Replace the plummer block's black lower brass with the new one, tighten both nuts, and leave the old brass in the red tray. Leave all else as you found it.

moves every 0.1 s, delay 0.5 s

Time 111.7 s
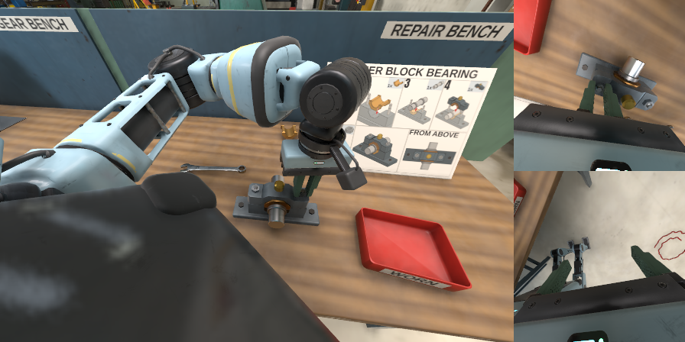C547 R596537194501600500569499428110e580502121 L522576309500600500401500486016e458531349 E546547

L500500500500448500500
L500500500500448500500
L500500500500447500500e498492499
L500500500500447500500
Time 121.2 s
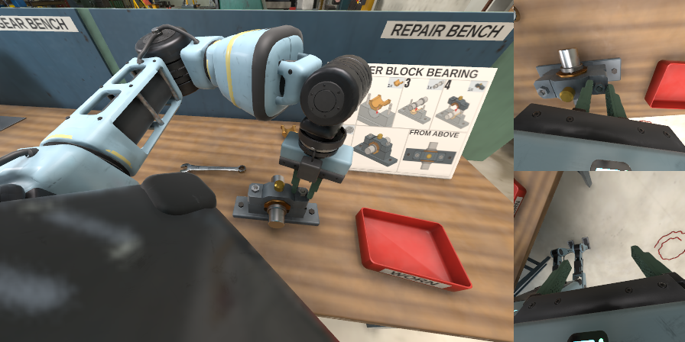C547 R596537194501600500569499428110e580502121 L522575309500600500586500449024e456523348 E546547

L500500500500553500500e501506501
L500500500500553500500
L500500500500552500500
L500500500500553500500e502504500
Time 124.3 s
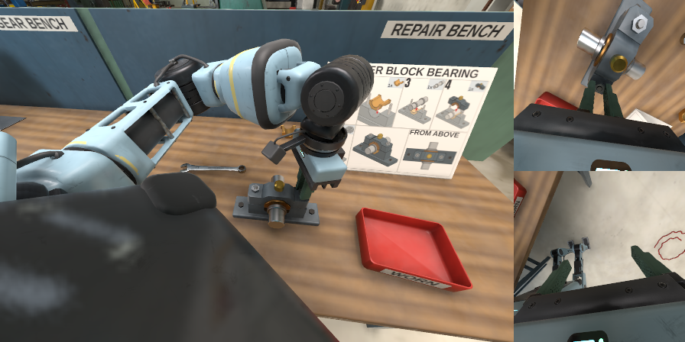C547 R596537194501600500569499428110e580502121 L522575309499600500478500598016e459535349 E546547

L500500499499446500500
L500500499500447500500e500492499
L500500499500447500500
L500500499500447500500
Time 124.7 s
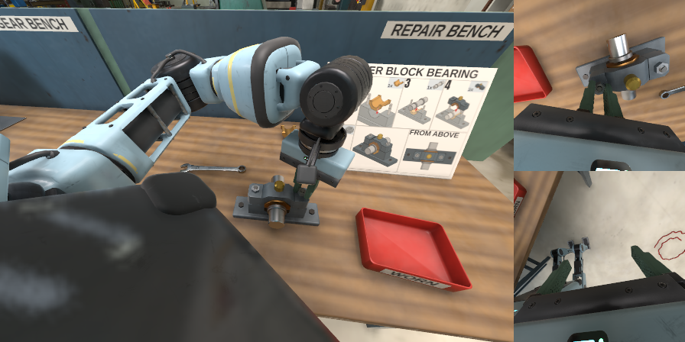C547 R596537194501600500569499428110e581502121 L522575309500600500416500554016e458533349 E546547

L500500499500447500500
L500500499500447500500e499493499
L500500499500447500500
L500500499500447500500
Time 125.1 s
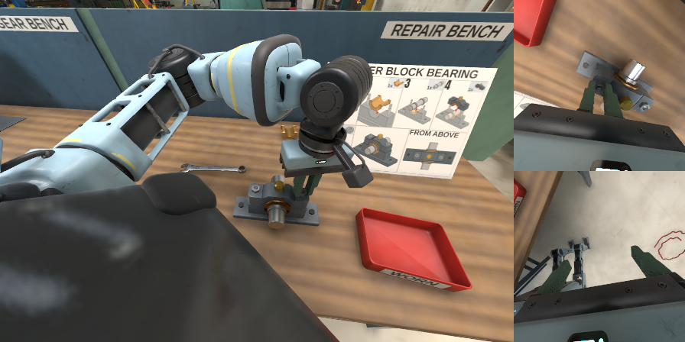C547 R596537194501600500569499428110e581502121 L522575309500600500403500476016e458530349 E546547

L500500500500447500500e498492499
L500500500500447500500
L500500500500447500500
L500500500500447500500
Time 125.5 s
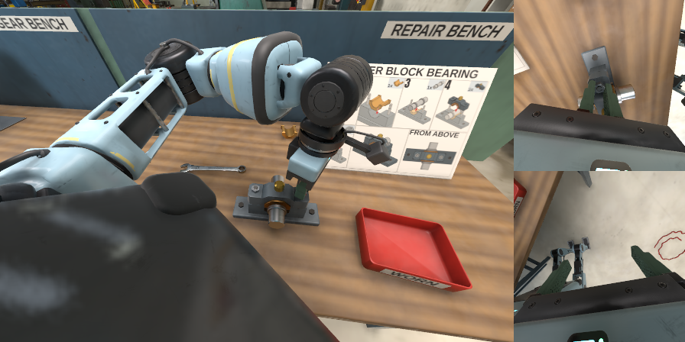C547 R596537194501600500569499428110e580502121 L522575309500600500450500413016e458528348 E546547

L500500500500447500500e498493499
L500500500500447500500
L500500500501447500500
L500500500501447500500e498492499
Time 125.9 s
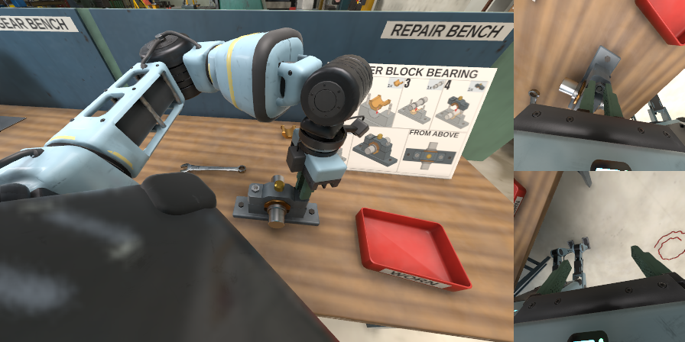C547 R596537194501600500569499428110e580502121 L522575309500600500528500404016e457525348 E546547

L500500500500447500500
L500500500500447500500
L500500500500447500500e499492498
L500500500500451500510
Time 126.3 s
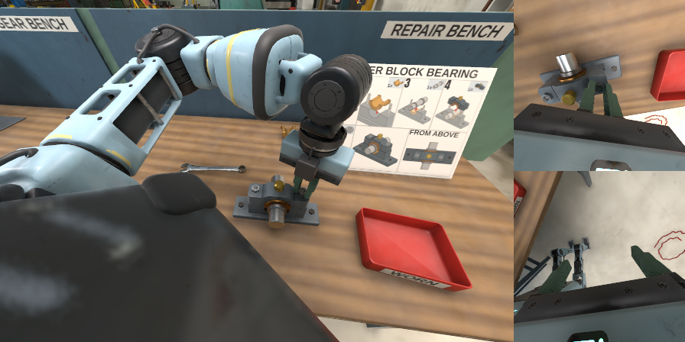C547 R596537194501600500569499428110e580502121 L522575309500600500589500454016e456523348 E546547

L500500500501470500508
L500500501500489500500
hold
L500500500500504500500
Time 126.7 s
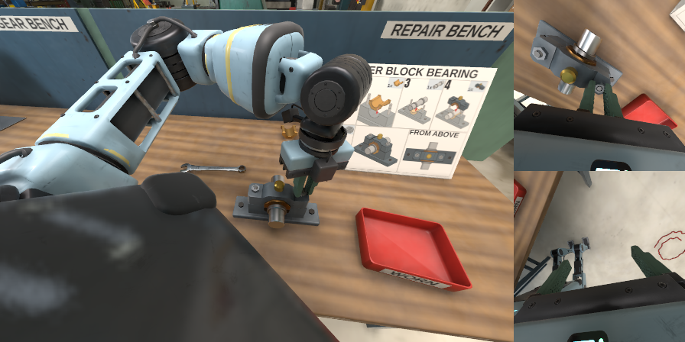C547 R596537194501600500569499428110e580502121 L522575309500600500595500532016e456520347 E546547

L500500499500523500500
L500500500500543500500e500503501
L500500501500551500500
L500500500500553500500
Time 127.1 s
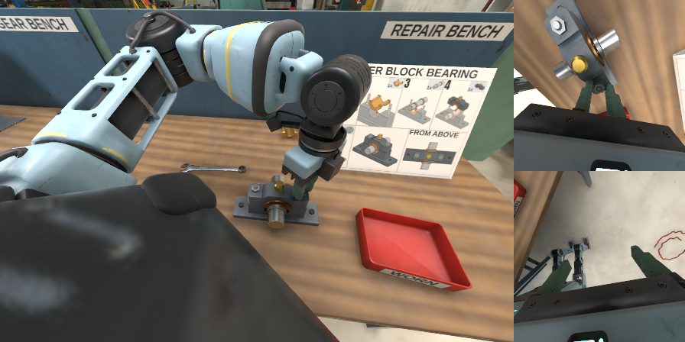C547 R596537194501600500569499428110e580502121 L523575309500600500576500565024e456518347 E546547

L500500500500553500500
L500500500500553500500e502507501
L500500499500553500500
L500500499500553500500e500503501
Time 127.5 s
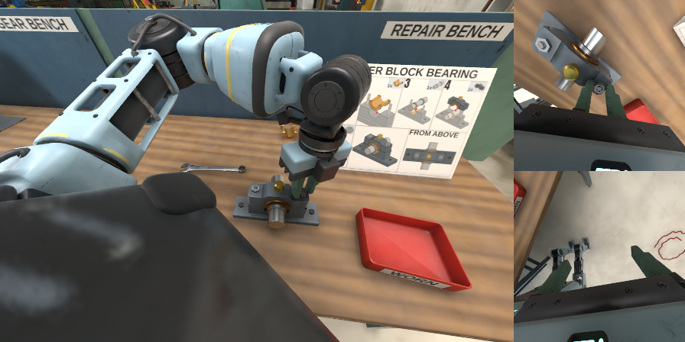C547 R596537194501600500569499428110e580502121 L522575309500600500596500527024e456519347 E546547

L500500500500553500500
L500500500500553500500
L500500500500552500500
L500500500500552500500e501506501
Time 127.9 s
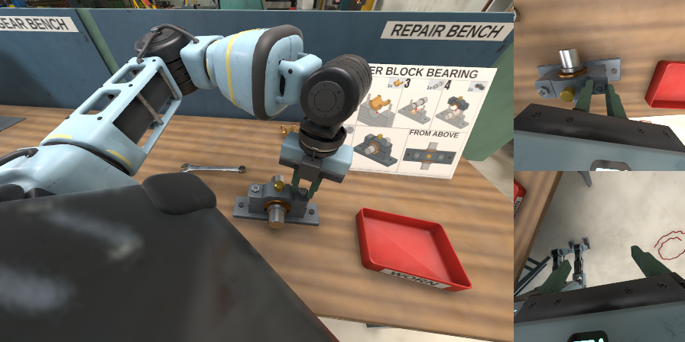C547 R596537194501600500569499428110e580502121 L522575309500600500586500449024e456523348 E546547

L500500500500553500500
L500500500500553500500e502505500
L500500500500553500500
L500500500500553500500e502504500
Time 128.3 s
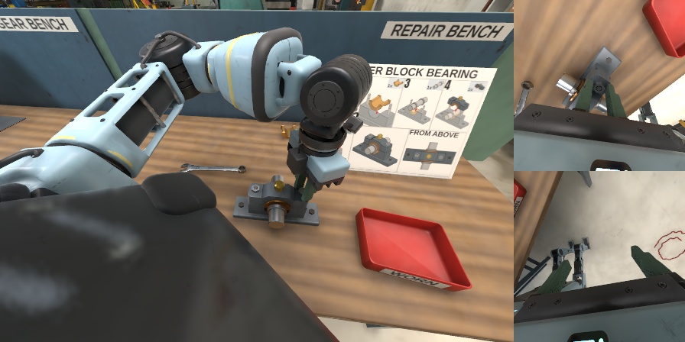C547 R596537194501600500569499428110e580502121 L522575309500600500523500403024e457525348 E546547

L500500500500553500500
L500500500500553500500
L500501500500553500500e502505500
L500500500500553500500
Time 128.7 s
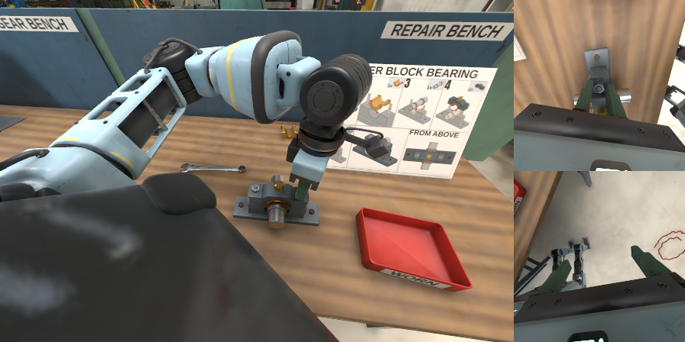C547 R596537194501600500569499428110e580502121 L522574309500600500446500416024e457528348 E546547

L500500500500553500500
L500500500500553500500e501503500
L500500500500552500500
L501500500500552500500
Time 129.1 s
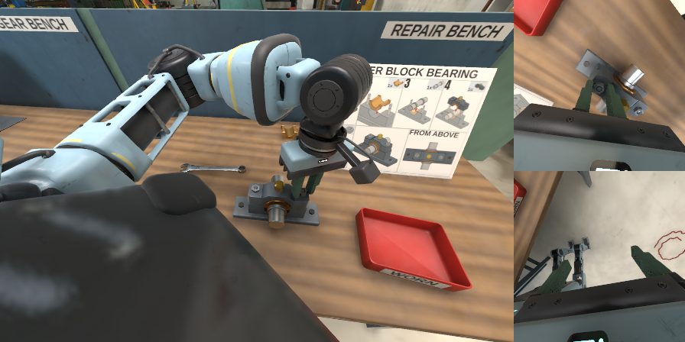C547 R596537194501600500569499428110e580502121 L522575309500600500402500481024e458531349 E546547

L500500500500553500500e501503500
L500500500500549500500
L500500500500530500500
L500500500500511500500
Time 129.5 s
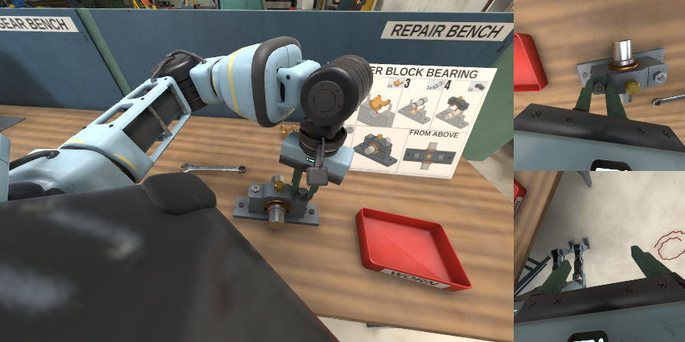C547 R596537194501600500569499428110e580502121 L522575309500600500419500558024e459533349 E546547

L500500500
L500500500500500500488
hold
hold
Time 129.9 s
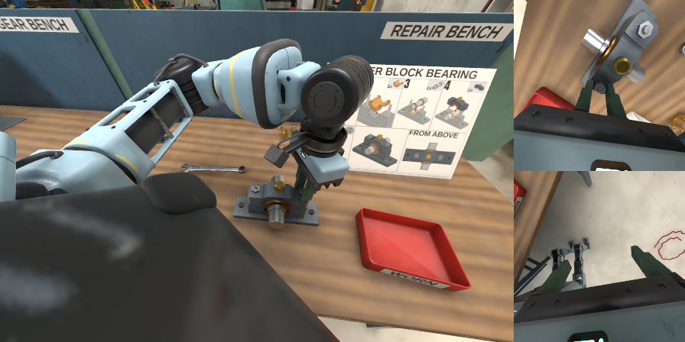C547 R596537194501600500569499428110e581502121 L523575309500600500478500598024e459535349 E546547

hold
hold
L500500499500500500494
hold
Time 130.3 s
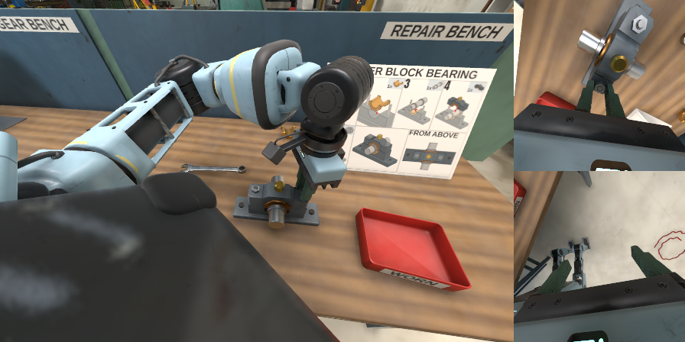C547 R596537194501600500569499428110e581502121 L522575309500600500483500598017e459535349 E546547

hold
L500500499500477500500
L500500499500455500500
L500500499500447500500e499495500
L500500499500446500500
L500500499500446500500e498494500
L500500499500446500500
L500500499500446500500
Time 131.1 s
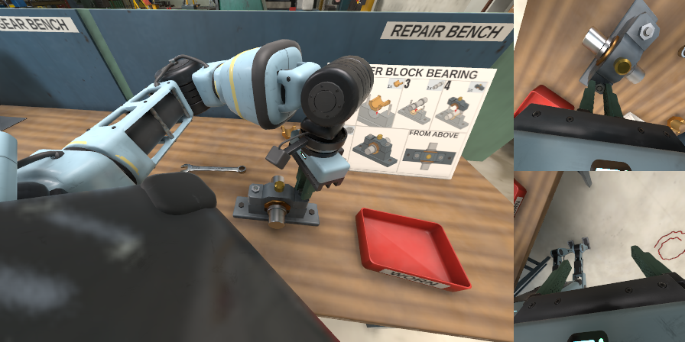C547 R596537194501600500569499428110e581502121 L522575309500600500460500592016e459535349 E546547

L500500499500446500500e498494500
L500500499500446500500
L500500499500446500500e499493500
L500500499500447500500
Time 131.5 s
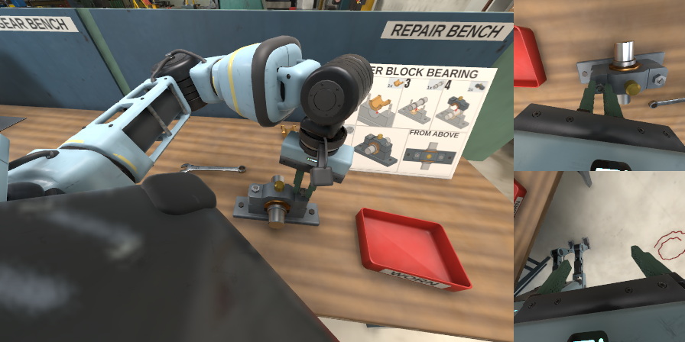C547 R596537194501600500569499428110e581502121 L522575309500600500406500535016e458533349 E546547

L500500499500447500500
L500500499500447500500e499493499
L500500499500446500500
L500500500500446500500
